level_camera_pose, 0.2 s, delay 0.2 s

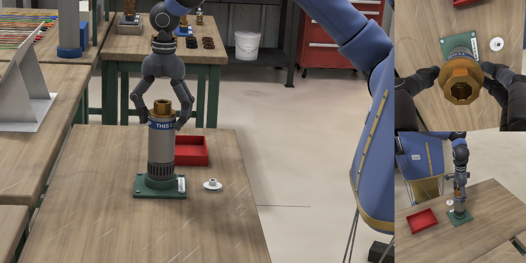R -66 551 1619, 0 100 0, 97 0 -23, 73, tips 0 -48 176, 15 47 178, -15 47 178. Camera 750, 2 34 94, 100 -5 0
R483638655500600500597500477073t500500500i500500500m500500500

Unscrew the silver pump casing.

R484638655500600500552500415074t500501500m500501500
